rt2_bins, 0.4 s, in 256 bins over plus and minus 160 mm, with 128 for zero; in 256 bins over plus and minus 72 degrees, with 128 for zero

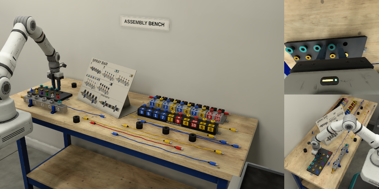R 624 178 44, -1 0 -100, -1 -100 0, 35. Base. Camera -716 -1198 741, 82 43 -38, 47 -88 1

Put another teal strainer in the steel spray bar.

0 128 128 128 128 128 128 211 128 128 128
